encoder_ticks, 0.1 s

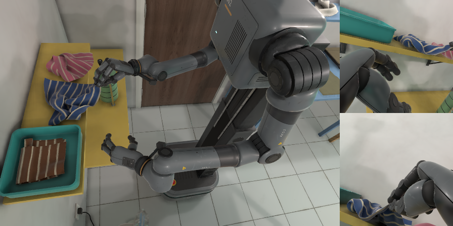R joints -18 1 -30 110 7 8 -2, 536 -25 440, 79 45 -41, 46 0 89, 0, tips 15 39 124, 23 47 124, 6 48 125, -14 43 56. L joints -16 13 1 111 77 -51 -5, 479 150 335, 10 -87 -49, -98 -1 -18, 57, tips 17 -10 124, 27 -84 125, 6 -84 125, -13 -41 66. Torso joints 942. Base. Camera 456 503 1026, -21 -53 -82, -97 18 14
1847,2063,1706,3302,2131,2137,2030,0,15,39,124,23,47,124,6,48,125,-14,43,56,1865,2198,2054,3317,2922,1473,1987,57,17,-10,124,27,-84,125,6,-84,125,-13,-41,66,942,0,0,2048

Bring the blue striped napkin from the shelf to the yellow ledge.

1830,2037,1708,3365,2121,2008,2049,0,21,71,109,23,32,117,6,33,116,-13,43,56,1865,2198,2054,3317,2921,1473,1988,58,17,-9,124,27,-84,124,6,-84,125,-13,-41,66,942,0,0,2048
